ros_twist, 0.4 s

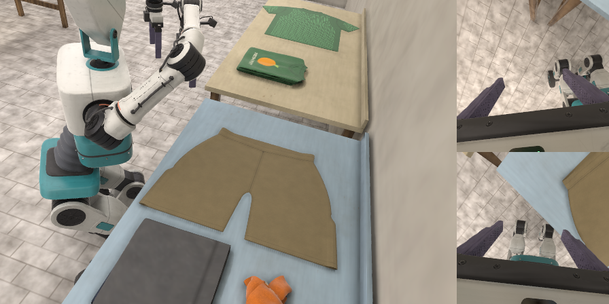R 370 49 1019, 0 0 -100, 0 -100 0, 128. L 303 362 979, 0 0 -100, 0 -100 0, 128. Base. Camera 58 -1059 1668, 33 67 -66, 94 -33 12

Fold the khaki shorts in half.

right_twist: {linear: {x: 0.000, y: 0.000, z: 0.000}, angular: {x: 0.00, y: 0.00, z: 0.00}}
right_gripper: {position: 0.128}
left_twist: {linear: {x: 0.000, y: 0.000, z: 0.000}, angular: {x: 0.00, y: 0.00, z: 0.00}}
left_gripper: {position: 0.128}
cmd_vel: {linear: {x: 0.066, y: -0.008}, angular: {z: -0.619}}
